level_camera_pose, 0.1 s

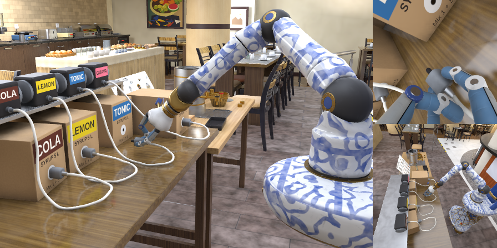R -160 395 1191, -67 71 22, 70 70 -11, 31, tips 0 28 103, 20 9 150, -20 8 150. Base. Camera 1252, 0 28 96, 100 0 0
R460599548433571522570570489031t500500500i500500500m500500500 B500500500

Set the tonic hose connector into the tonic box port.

R457598553437570533573568496016t500500499i489498497m511498496
